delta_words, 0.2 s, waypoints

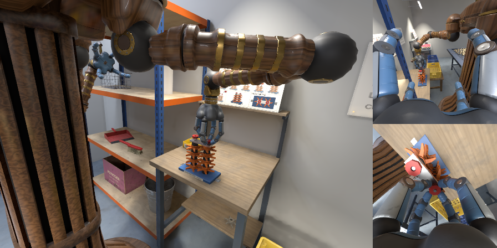R 116 300 773, -1 100 0, 85 0 -52, 30, tips 0 -24 179, 25 -1 179, 0 25 179, -24 0 179. L -407 -54 999, 73 -4 -69, -53 -67 -52, 195, tips 0 110 179, 110 0 179, 0 -110 179, -110 0 179. Base. Camera 495, 1 28 96, 100 -4 0

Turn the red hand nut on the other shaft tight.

R up 1 ccw 3 open 3t500499499i502500499m500502499r499500499 L right 0 B500500500
